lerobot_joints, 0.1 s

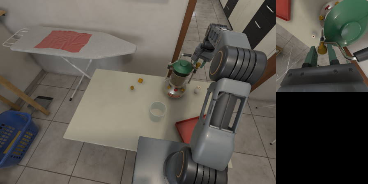R joints 9 42 70 0 69 -158, 615 -92 292, 0 0 -100, 52 86 0, 32. Torso joints 576. Base. Camera 11 177 812, 56 8 -83, 15 -99 0
{"j1.pos": 9.4, "j2.pos": 41.9, "j3.pos": 69.5, "j4.pos": -0.1, "j5.pos": 68.5, "j6.pos": -158.2, "grip.pos": 34, "t1.pos": 576.4, "forward.pos": 0.0, "left.pos": 0.0, "turn_left.pos": 0.0}

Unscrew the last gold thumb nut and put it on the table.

{"j1.pos": 9.3, "j2.pos": 41.8, "j3.pos": 69.5, "j4.pos": -0.1, "j5.pos": 68.6, "j6.pos": -151.7, "grip.pos": 42, "t1.pos": 576.4, "forward.pos": 0.0, "left.pos": 0.0, "turn_left.pos": 0.0}
